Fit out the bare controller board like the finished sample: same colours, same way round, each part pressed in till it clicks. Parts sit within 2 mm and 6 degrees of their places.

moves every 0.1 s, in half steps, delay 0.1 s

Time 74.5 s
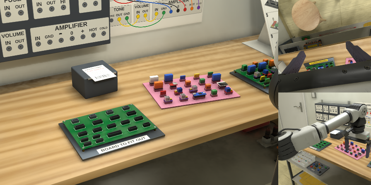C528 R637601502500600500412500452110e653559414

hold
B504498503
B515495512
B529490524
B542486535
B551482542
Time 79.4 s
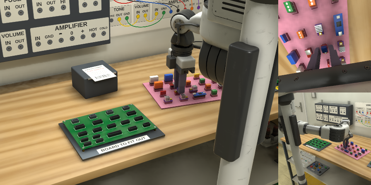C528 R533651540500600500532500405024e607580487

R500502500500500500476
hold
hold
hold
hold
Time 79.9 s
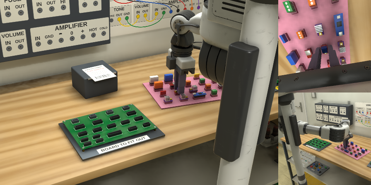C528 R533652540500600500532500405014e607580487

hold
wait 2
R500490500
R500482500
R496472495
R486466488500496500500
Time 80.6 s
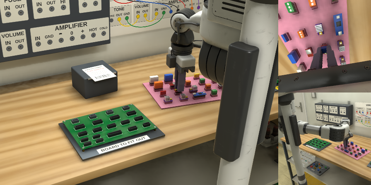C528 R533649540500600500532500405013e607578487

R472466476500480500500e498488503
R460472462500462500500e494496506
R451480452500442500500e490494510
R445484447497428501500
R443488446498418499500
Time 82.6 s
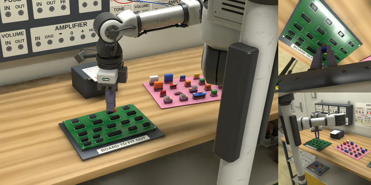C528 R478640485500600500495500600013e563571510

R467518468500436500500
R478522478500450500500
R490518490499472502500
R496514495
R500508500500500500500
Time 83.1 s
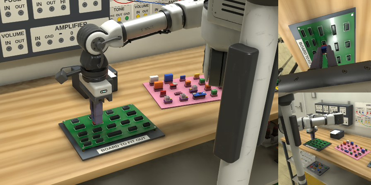C528 R472644478500600500452500587013e556574512

hold
hold
hold
R498504499
R498508499
R498512499499500502500
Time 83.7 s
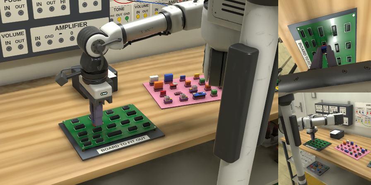C528 R472646478500600500452500588013e555575512

R500514500
R500516500
R500522500
R500532500
R500540500
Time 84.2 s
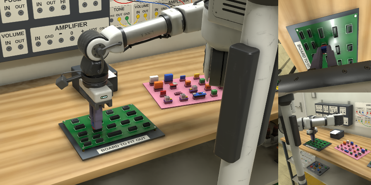C528 R472648478499600500452499588013e555576512

R500534500
hold
R500520500
R500508500
R500500500
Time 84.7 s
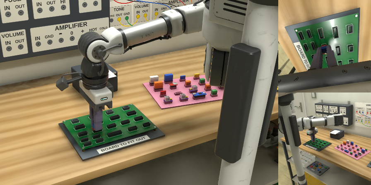C528 R472649478499600500452499588013e555576512

R500496500
hold
hold
R500496500501500498510
R500496500500500500507
hold
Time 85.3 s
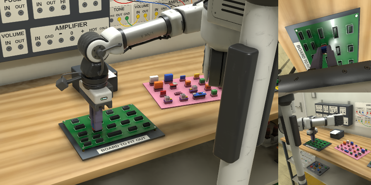C528 R472649478499600500452500588013e555576512

hold
hold
R500498500
R500494500
R500484500
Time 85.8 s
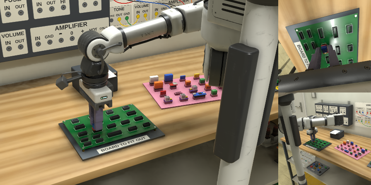C528 R472648478499600500452500588020e556576512

R508476507
R521474521
R537478536499500497496
R552484551499502497500e571492487
R563490564500504500500
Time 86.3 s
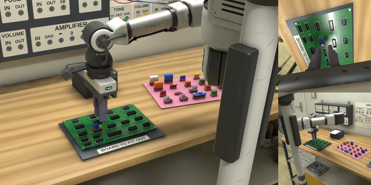C528 R477642484500600500452500588020e566572510

R572494572
R576496574500504500500
R576496574500504500500
R575498576500504500500
R576498577501504498500
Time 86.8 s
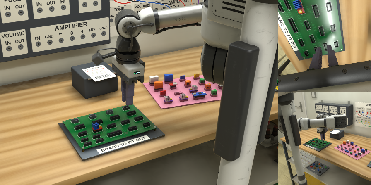C528 R496640503499600499455500589016e589569501

R576498577501506498500e556498465
R576500574e554504464
R576502574500504500500
R575500576500504500500
R575498576500504500500
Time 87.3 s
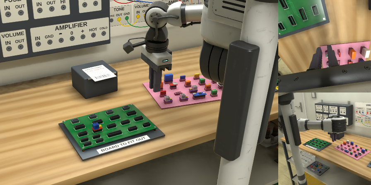C528 R516640524499600499459500591016e602569492

R576500577501504498500
R575502576501506498500
R575502576500506500500
R576502574500504500500
R576502574501504498500
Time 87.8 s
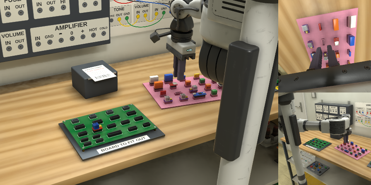C528 R534640543499600499462501593016e606569488

R575502576503504499500
R575504576502504501500e494512506
R570506571500504500500e490516510
R563508564500504500500
R552508554501504498500
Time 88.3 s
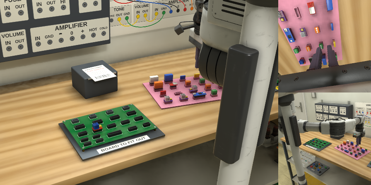C528 R556642565499600499466501594016e604572490

R541512541
R527510529503502499500
R516512516
R508510507
hold
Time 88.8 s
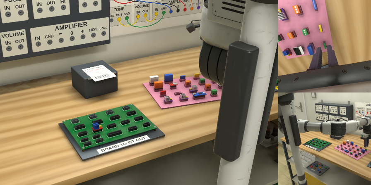C528 R564645573499600500468500595016e602574492

hold
hold
R500510500
R500522500
R500528500
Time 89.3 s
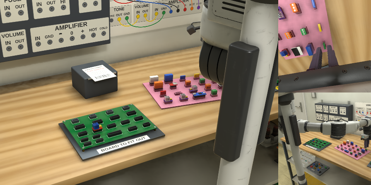C528 R564647573499600500468500595016e602575492

R500526500
R500520500
R500514500
R500510500
hold
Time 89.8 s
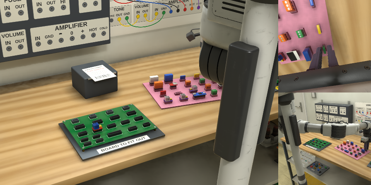C528 R564652573499600500468500595016e601578492

hold
R500500500500500500484
hold
hold
hold
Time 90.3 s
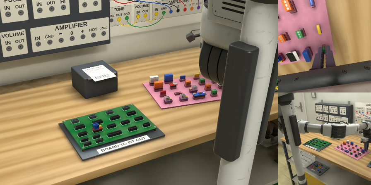C528 R564652573500600500468500595004e601578492

R500498500
R500488500
R497478496
R487470486
R474466472
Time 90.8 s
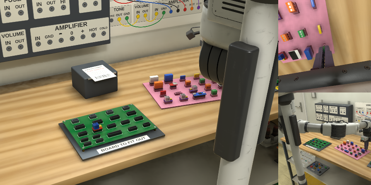C528 R563648572499600500468500595004e602575491

R459468454498498499500
R445476438498496499500
R436482426499496502500
R429484422499496502500
R426486418499496502500
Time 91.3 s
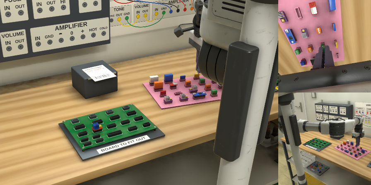C528 R551642557500600500466500594004e607571488

R425490417500496500500e506494494
R426490418500496500500e500500500
R426492418497496501500e495494504
R426494418497496501500e490492510
R427496416e485498515
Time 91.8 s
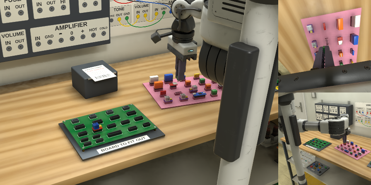C528 R529639533500600500462500592004e607568487

R426492418500496500500
R426496418
R424496419500496500500
R426496418499496502500
R426494418499496502500
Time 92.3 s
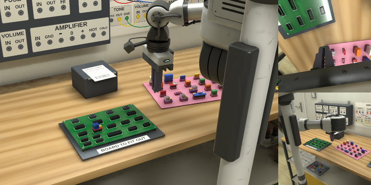C528 R511638512500600500459500591004e601567493

R426496418500496500500e438506541
R426498418500496500500
R426498418497496501500
R426498418497496501500
R425500417500496500500
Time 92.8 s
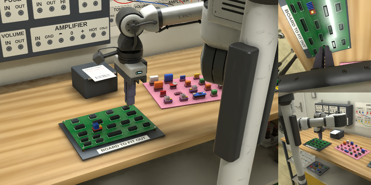C528 R490637488500600500456500590004e579568505

R425504417500496500500
R428506419500496500500
R434508425499496502500e400518520
R443510434
R455514450500498500500
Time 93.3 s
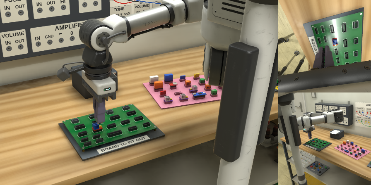C528 R472639467500600500453500588004e551570512

R468518464500498500500
R481518480
R493516492
R497510498
hold
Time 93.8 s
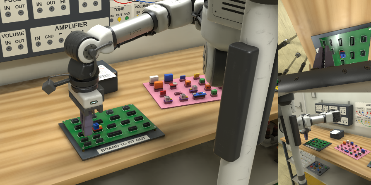C528 R468643462500600500452500588004e542573512

R500500500
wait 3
R500508500
R500516500502498501500
R500518500
R500516500500500500500
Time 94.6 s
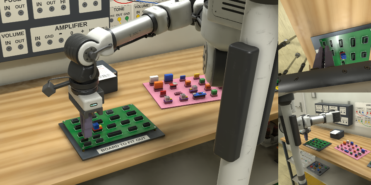C528 R467645462499600500451499587004e542574512

R500514500
R500516500
R500518500
R500524500
R502534501
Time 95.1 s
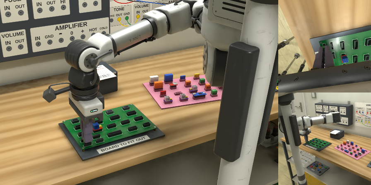C528 R467648462499600500452499587004e542575512

R502540501
R502536501
R500534500
R500522500
R500510500
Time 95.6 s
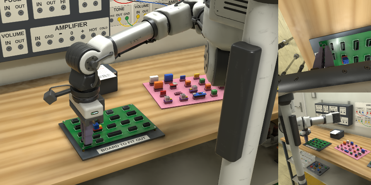C528 R468649462499600501451499587004e541576512

R500502500
R500498500
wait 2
R500496500500500500510
R500496500500500500506
hold
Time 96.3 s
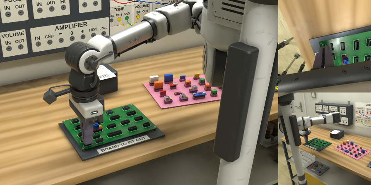C528 R468649462499600500452500588004e542576512

hold
hold
hold
R500496500
R500484500
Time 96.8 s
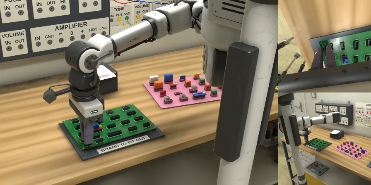C528 R467648462499600500452500587010e542575512

R507476508
R520474522e538492501
R534478542500500500505
R548484558500502500500
R558490573
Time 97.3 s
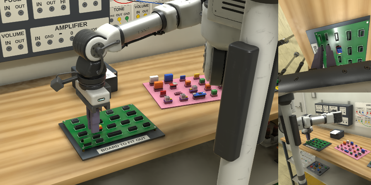C528 R474642470499600500452500588010e554572512

R565492581500504500500
R570494584
R569496586500504500500
R569498586501504498500
R570498584501504498500e575496464
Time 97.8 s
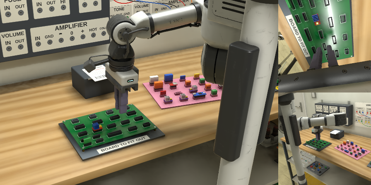C528 R492641493499600500455500589015e581568504

R570498584500506500500
R567498585500506500500
R567500585
R567500585501504498500
R569500586500506500500
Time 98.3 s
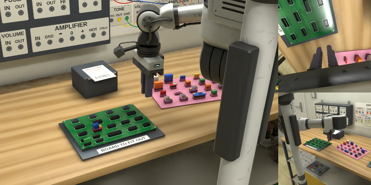C528 R508640513499600500458500591015e595567497

R569500586500506500500
R570500584e525504480
R568500583501504498500e520508484
R567502585
R567502585500504500500
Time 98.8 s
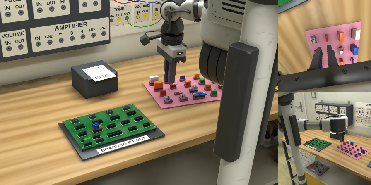C528 R526640537499600500462500593015e603567491

R570504584500506500500
R570504584
R563506581503504499500
R556506572503504499500
R547508560501504498500
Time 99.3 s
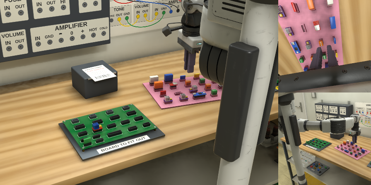C528 R545642561499600500466500594015e602570491

R537510548500504500500
R525512532
R514512519
R507510508
hold
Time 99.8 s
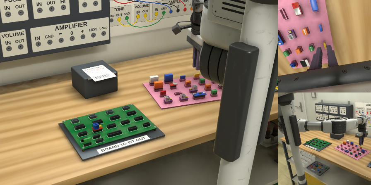C528 R551644569499600499468500595015e600572493

hold
hold
hold
R499512502501500498500
R499522502
R498528499
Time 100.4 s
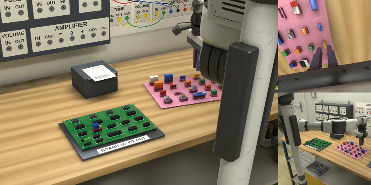C528 R551646569500600500468500595015e600573494

R500526500
R500520500
R500514500
R500508500
R500504500
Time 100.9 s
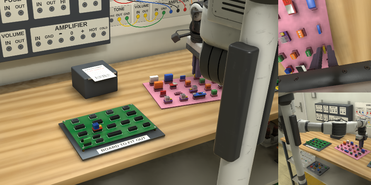C528 R551652569500600500468500595015e599575494

R500502500
R500502500500500500485
hold
hold
hold
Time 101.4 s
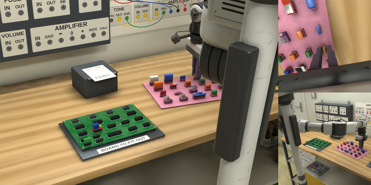C528 R551652569500600500468500595011e599576494

hold
hold
R500494500
R500482500
R495472493
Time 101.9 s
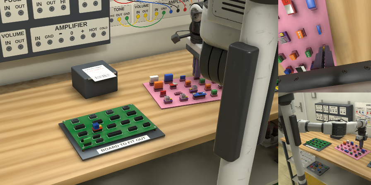C528 R551651569500600500468500595004e599575494

R484466480500498500500
R466466463
R452472446500498500500
R440478430500496500500
R433482422e509488491
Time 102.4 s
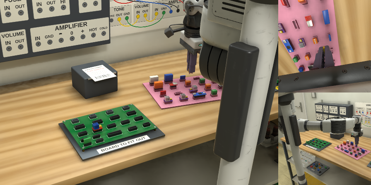C528 R542643557500600501466499594004e602569491

R430486420499496502500e505494496
R429490417497496501500e500496500
R429490417497496501500
R426492418500496500500
R426492418500496500500
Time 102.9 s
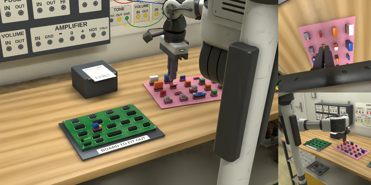C528 R523640535500600501463499593004e602567492

R429494417498496499500
R429494417497496501500
R429494417499496502500
R427496416500494500500
R427496416
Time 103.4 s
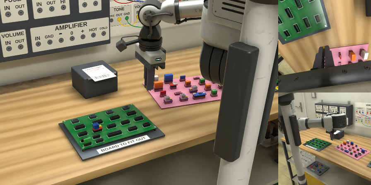C528 R504638513500600501459499591004e592565498

R429496417499496502500e443506533
R428496419499496502500e433508534
R428498419499496502500e422506534
R427500416500496500500e414506535
R427502416500496500500
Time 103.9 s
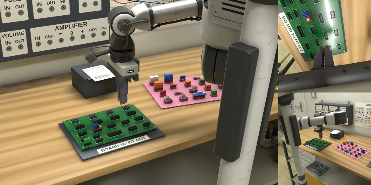C528 R485637490500600500456500590004e573566507

R428504419500496500500
R433506422497496501500
R439508428499496502500
R450512442500496500500
R462518456
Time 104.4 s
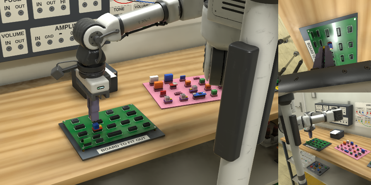C528 R470639471500600500453500588004e552567512

R476520473
R487518486
R496512495499498502500
hold
R500502500
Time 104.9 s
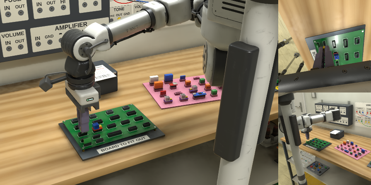C528 R465643466500600500452500587004e542570512

hold
hold
R500506500
R500514500
R500518500500502500500
R500516500
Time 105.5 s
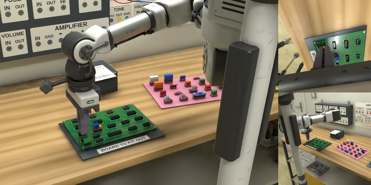C528 R465646466500600500452500588004e542571512

R500516500
R502516501
R502518501
R502526501
R500536500
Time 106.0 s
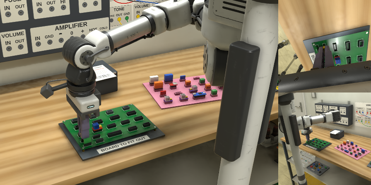C528 R465648466499600500452500588004e542573512

R500542500
R502538501
R502534501
R502522501
R502510501
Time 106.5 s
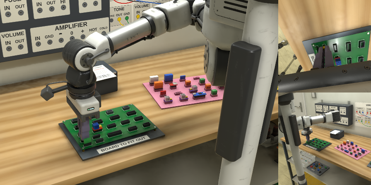C528 R465649466499600500452500588004e541573512

R502502501
R500498500e498504499
Re500506500
hold
hold
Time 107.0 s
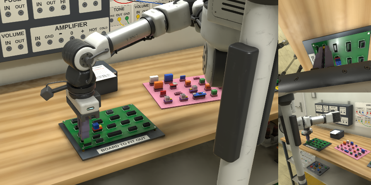C528 R465649466500600500452500588004e542574512

hold
R502498501500500500510
R502498501500500500506
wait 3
R500498500
R498494499
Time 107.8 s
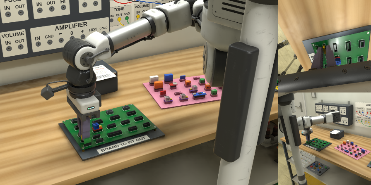C528 R465649466500600500452500588010e542574512

R500484500
R507476508
R518472521
R532476541500500500505
R545484559
